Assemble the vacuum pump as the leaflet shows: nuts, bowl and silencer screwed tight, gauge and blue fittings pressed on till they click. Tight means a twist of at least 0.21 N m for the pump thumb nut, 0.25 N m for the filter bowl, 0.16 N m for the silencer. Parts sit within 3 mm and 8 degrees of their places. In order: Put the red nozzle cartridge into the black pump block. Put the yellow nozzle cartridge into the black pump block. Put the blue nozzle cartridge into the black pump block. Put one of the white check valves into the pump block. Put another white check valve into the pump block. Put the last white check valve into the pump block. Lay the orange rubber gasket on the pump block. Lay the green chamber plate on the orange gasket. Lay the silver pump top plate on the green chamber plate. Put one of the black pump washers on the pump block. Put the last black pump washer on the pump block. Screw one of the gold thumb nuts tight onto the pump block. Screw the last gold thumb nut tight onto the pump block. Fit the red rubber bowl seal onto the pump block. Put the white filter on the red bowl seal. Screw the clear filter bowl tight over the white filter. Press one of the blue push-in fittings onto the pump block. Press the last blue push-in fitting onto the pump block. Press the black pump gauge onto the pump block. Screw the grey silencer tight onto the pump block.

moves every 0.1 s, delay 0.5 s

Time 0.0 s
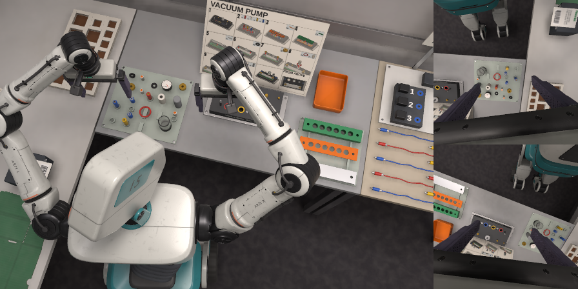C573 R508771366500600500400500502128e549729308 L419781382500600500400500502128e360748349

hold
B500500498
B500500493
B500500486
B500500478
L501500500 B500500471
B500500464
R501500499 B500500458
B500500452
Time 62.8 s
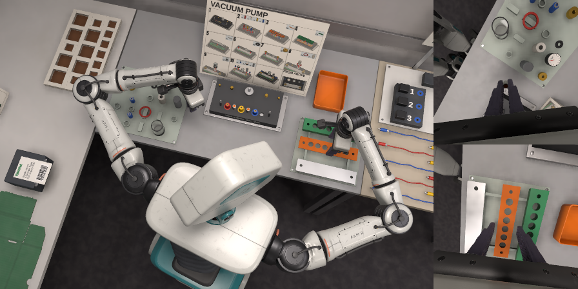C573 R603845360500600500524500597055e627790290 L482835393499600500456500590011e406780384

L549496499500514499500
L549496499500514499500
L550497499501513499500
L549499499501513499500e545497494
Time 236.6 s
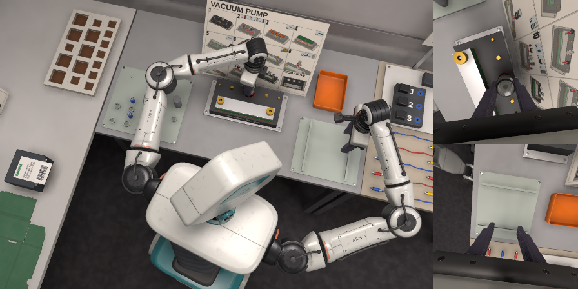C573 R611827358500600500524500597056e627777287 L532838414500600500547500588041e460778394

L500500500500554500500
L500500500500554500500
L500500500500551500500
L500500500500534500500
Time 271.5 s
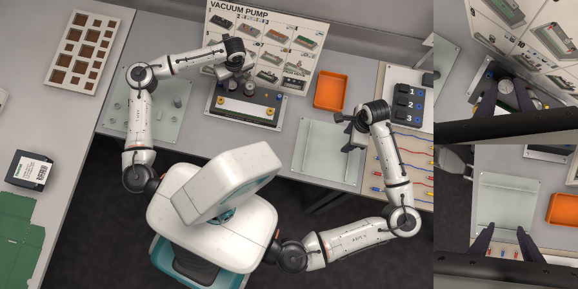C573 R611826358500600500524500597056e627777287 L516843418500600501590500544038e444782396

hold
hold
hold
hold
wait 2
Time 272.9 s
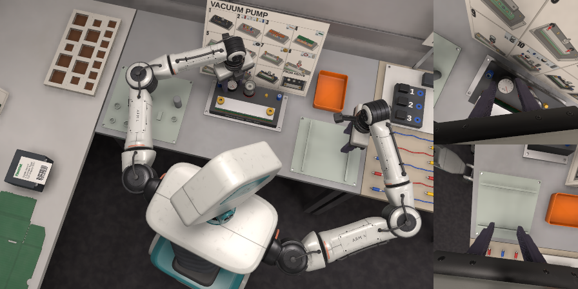C573 R611827358500600500524500597056e627777287 L516842418500600500590500544048e444782395

L467497491500483500500
L467499491499483501500
L467500491499483501500
L467501491499483500500
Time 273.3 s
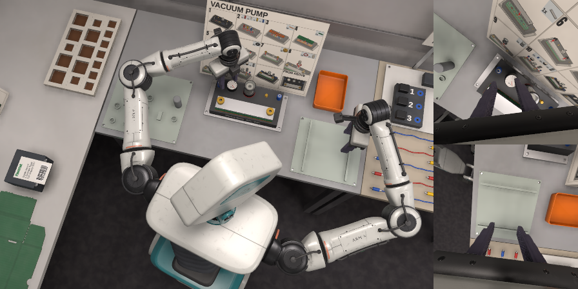C573 R611827358500600500524500597056e627777287 L510831416500600500582500557044e441777395

L467501492499483500500e468500488
L467501492500483501500
L467502491500483501500
L467504491499483500500
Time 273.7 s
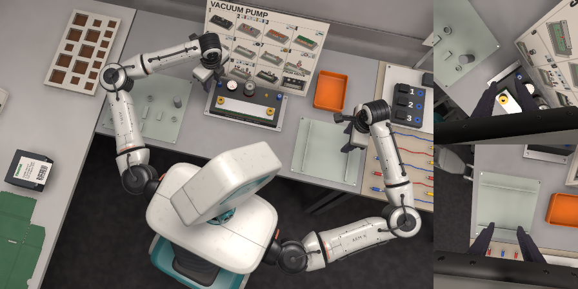C573 R611826358500600500524500597056e627777287 L496830412500600500564500577044e426777392

L468506491499484500500
L470509492499484501500
L478513494499486501500
L486515496500490500500
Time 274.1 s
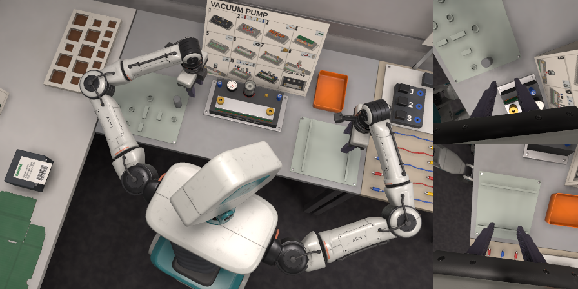C573 R611826358500600500524500597056e627777287 L481830409500600501542499591044e412777387

L493509499500495500500
L498503500
hold
hold
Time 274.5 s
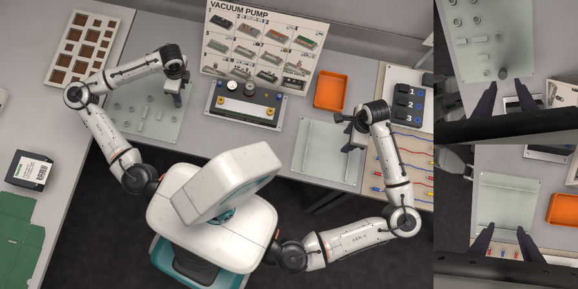C573 R611827358500600500524500597056e627777287 L468834405500600500518500598044e400781380

L500511500
L500521500
L500523500
L500520500
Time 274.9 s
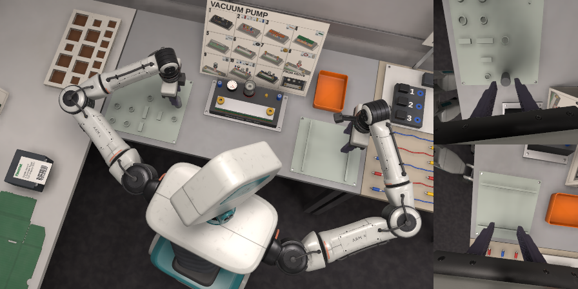C573 R611827358500600500524500597056e627777287 L465837404500600500511500599044e396783377

L500512500
hold
hold
L500499500500500500460
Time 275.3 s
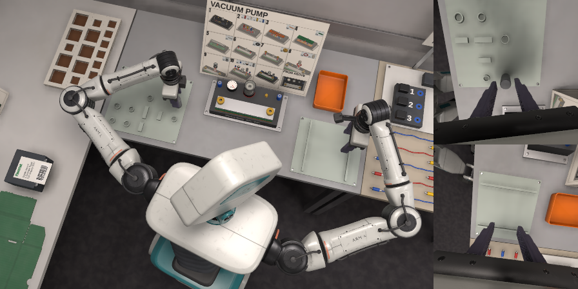C573 R611827358500600500524500597056e627777287 L465843404500600500511500599044e396784377

L500500500500500500460
L500500500500500500460
hold
L500500500500500500460
L500500500500500500490
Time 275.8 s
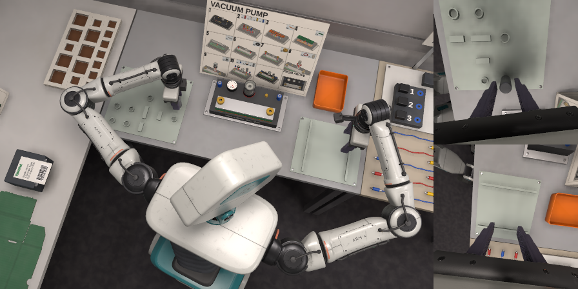C573 R611827358500600500524500597056e627777287 L465847404500600500511500599044e395786377

L500500500500500500490
L500500500500500500490
hold
hold
hold
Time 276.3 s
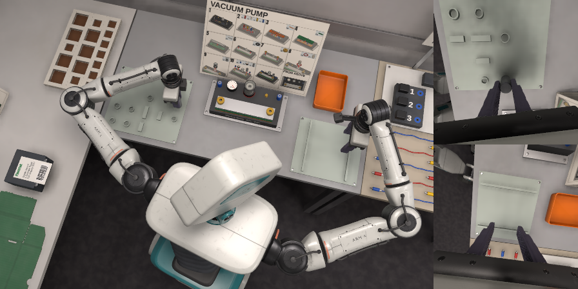C573 R611827358500600500524500597056e627777287 L465847404500600500511500599026e395786377

hold
L500486500500498500500
L502472500500495500500
L509462501500491500500e511484507
L517459501500487501500
L528463502500485501500
L539472502500485500500
L546482503500485500500
L549489504500485500500
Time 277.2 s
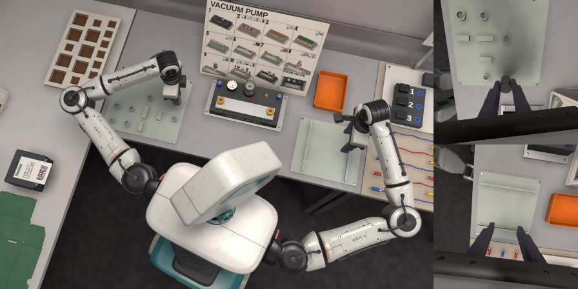C573 R611826358500600500524500597056e627777287 L466839404500600500506500600026e396784377

L550494503500486499500
L550495503500486499500e544488511
L551495504501485499500e545488508
L551495504501485499500e547490505
